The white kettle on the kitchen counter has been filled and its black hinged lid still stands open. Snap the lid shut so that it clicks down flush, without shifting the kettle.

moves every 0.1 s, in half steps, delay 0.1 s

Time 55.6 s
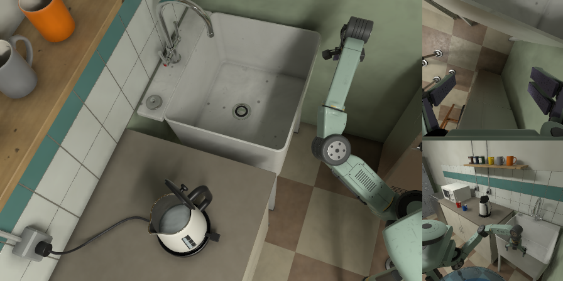C563 R575801453496600504502496600120e554783375

hold
R500496500
R500484500e500484500
R500468500e500466500
R500454500e502456499
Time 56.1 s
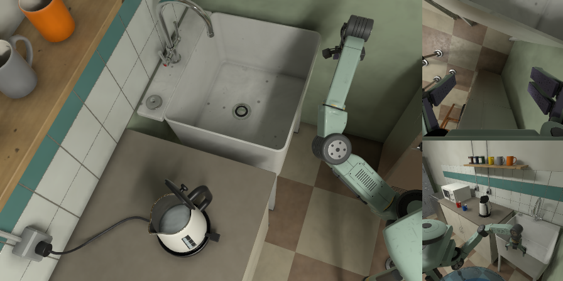C563 R575797453496600504503496600120e554779375

R500448500e504454501
R500450500e502454501
R502454499e500456500
R500458500e500458500
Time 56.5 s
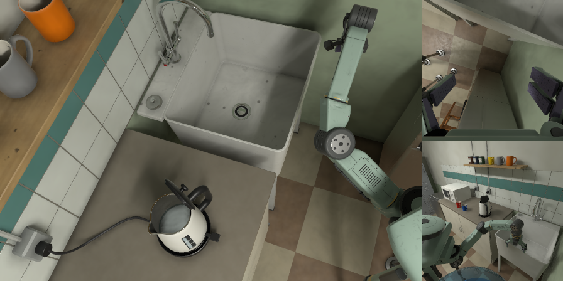C563 R575786453496600504503496600120e555769375

R500462500e500460500
R500462500e500460500
R500462500e500460500
R500466500e496464499
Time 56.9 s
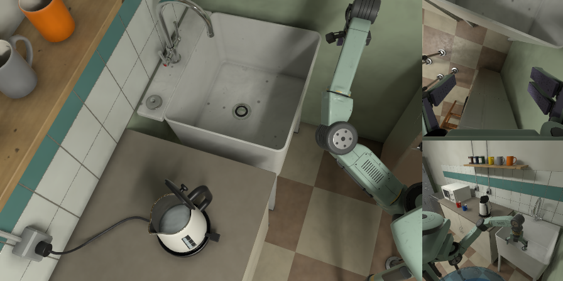C563 R575778453496600504503496600120e555761375

R500478500e493472498
hold
hold
hold
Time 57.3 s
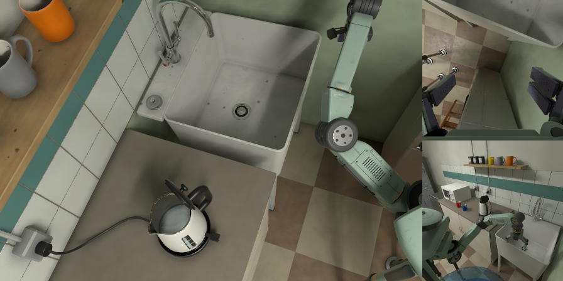C563 R575775453496600504502496600120e554757375

hold
hold
R493498488504502501460
R483498474509506504460
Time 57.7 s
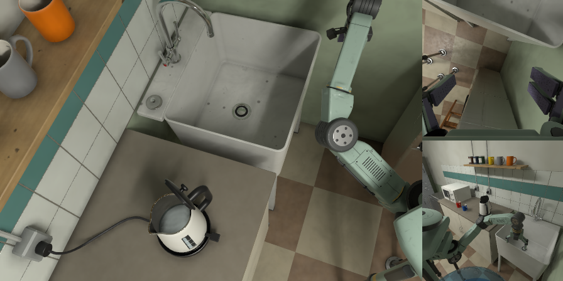C563 R574775452496600505503495600120e553757373

R469496454516510506460
R460496444520514507500
R450494428523514510500
R441490418524516512500
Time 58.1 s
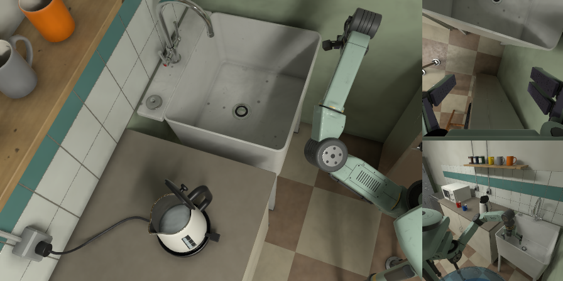C563 R566774440491597521513481597118e542759355

R435486412525516516460e451538385
R434484414521514517460
R433484419519512518460
R430482417517510518460e489528387
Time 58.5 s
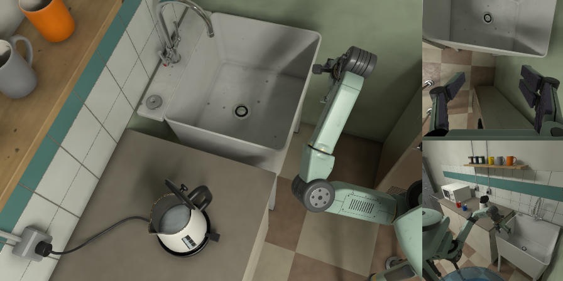C563 R552771422482590539527466590086e534768330

R431480419513508519460e502518384
R429476420512506522460e507522393
R427476422512504522460e519514393
R426476424510500520460e522516403
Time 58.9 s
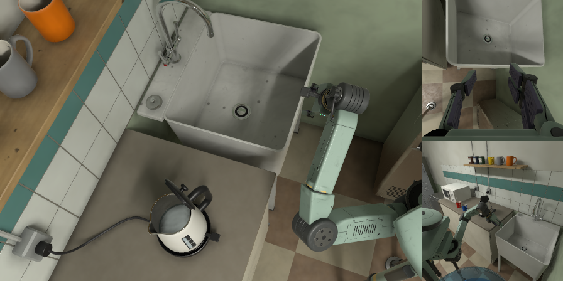C563 R537766404470581550537461584049e535773305

R424472425508498523460
R423472427506498521460
R423474427504496522500
R420472426502492522500
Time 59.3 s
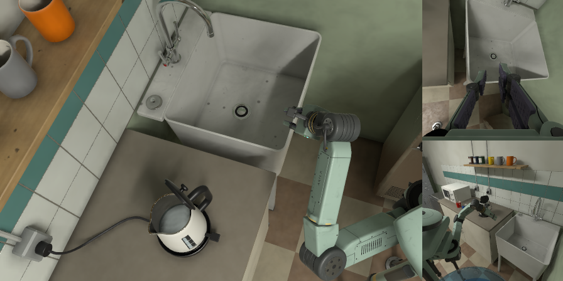C563 R520760388457573554542464583013e539779290

R417470429499490521500
R416470433499490521500
R417472435499488519500
R417472435497484519500
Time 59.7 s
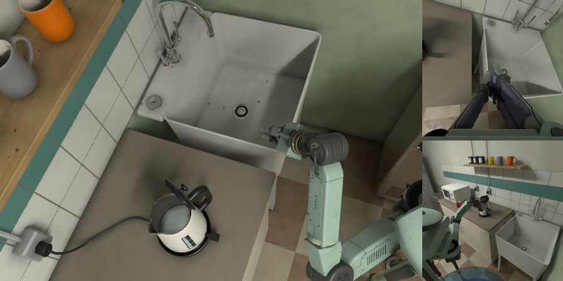C563 R502754373443565550541470586000e543781282

R412472434494482518500
R413472436493480519500
R411472439492478517500
R412472441491478515500
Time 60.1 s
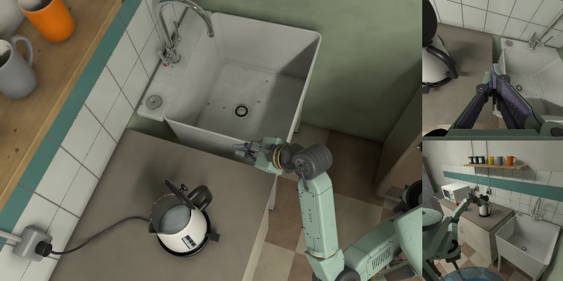C563 R483748359429560538532479593000e546779279

R408474442491476513500e502482508
R413476447489476513500e498480515
R422478455490476511500e493484520
R436480463492478508500e492484523
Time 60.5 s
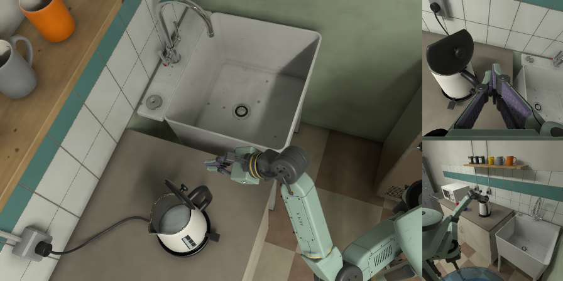C563 R464743346419556520517488598000e546775282

R451486472493484506500
R466492482495488505500
R483496492
hold
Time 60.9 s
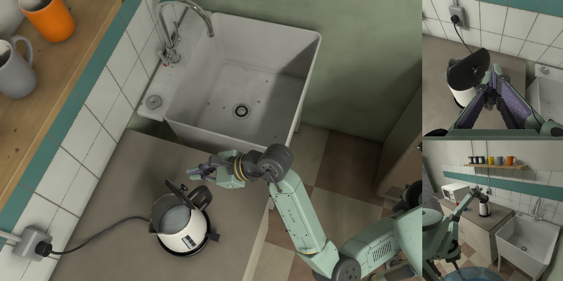C563 R456740342416554511508492599000e545772284

hold
hold
R490504492
R480508480
R471512470
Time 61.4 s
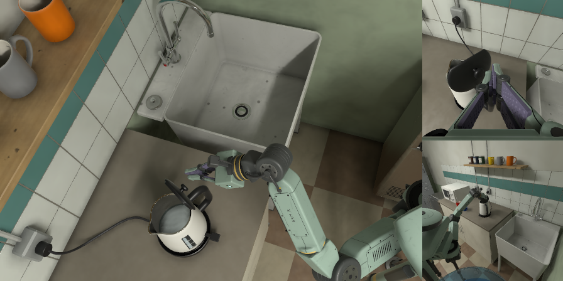C563 R454741340416553511508492599000e545773284

R467508468
R461502463
R459498463
R459500461
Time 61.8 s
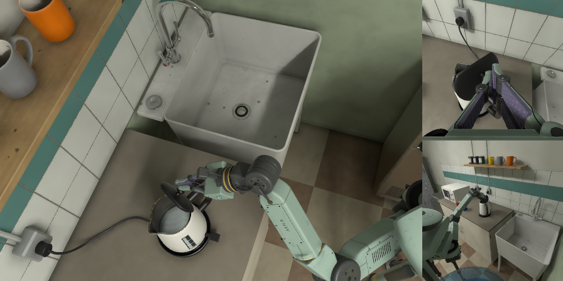C563 R447742333416554511508492599000e545774284

R459506463
R462516465
R462524467
R467530468
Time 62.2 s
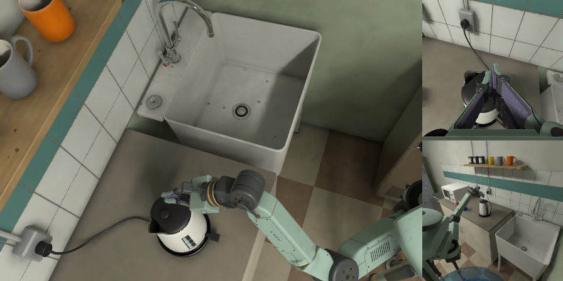C563 R439744325416554511508492599000e544776284

R470536473
R478536479
R484532486
R492524492
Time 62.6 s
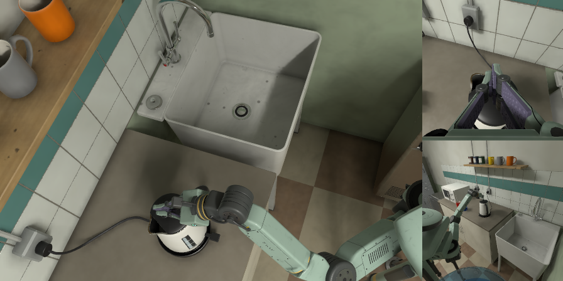C563 R433752320416554511508492599000e543781282

R497520497
hold
R498514499
hold
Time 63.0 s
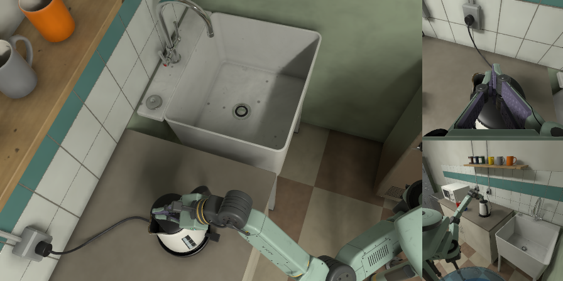C563 R432753319415552511508492599000e543782281

hold
R500500500
R503486503499500496540
R513466511499500498540
R527450522500500500540
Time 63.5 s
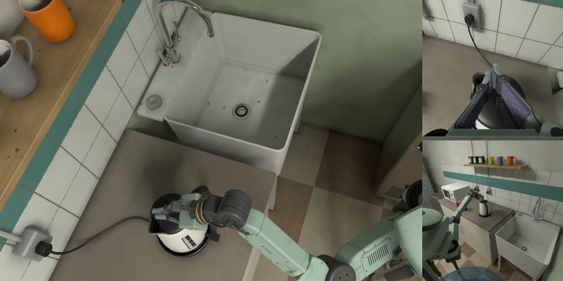C563 R433752320416553511508492599000e543779283

R545450538500500500540
R558460549499500498540
R566470553499498498540
R566482553500500500540
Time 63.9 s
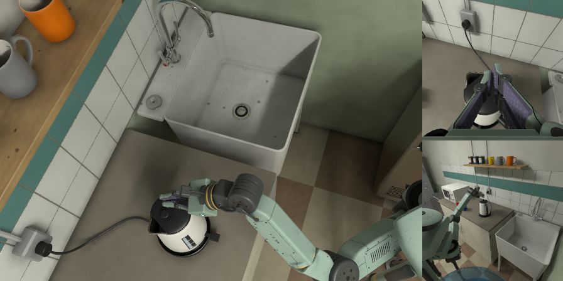C563 R443742328416553511508492599010e545773283

R558490547500500500540e503496497
R548494539500500500540e499498502
R534498528499500498540
R524500520499500498540
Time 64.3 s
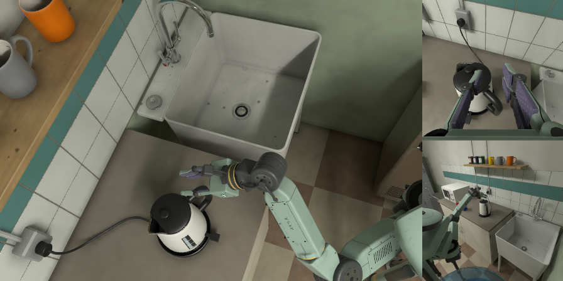C563 R455740338416553510508492599045e546773283

R513500511500500500540
R505502503500502500540
R499502498500502500540
R498500499500500500540
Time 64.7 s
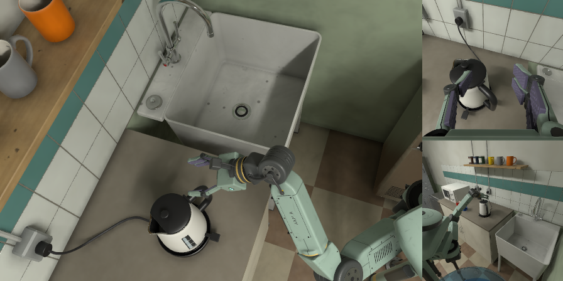C563 R457740339416553511508493599081e546773283

R500500500500500500535
hold
R500500500
hold
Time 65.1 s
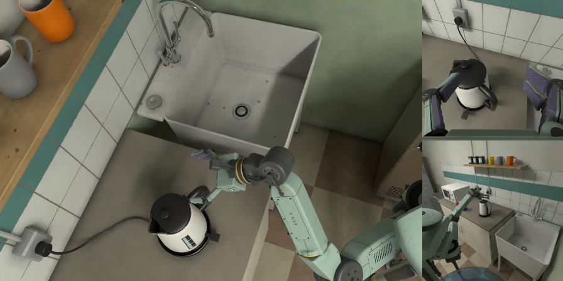C563 R457740339416553511508493599116e546773283

hold
hold
hold
hold
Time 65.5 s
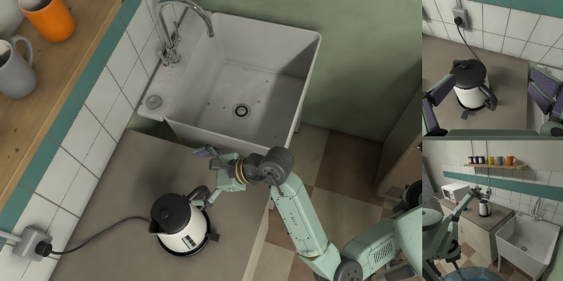C563 R457740339416553511508493599120e546773283

hold
hold
hold
hold
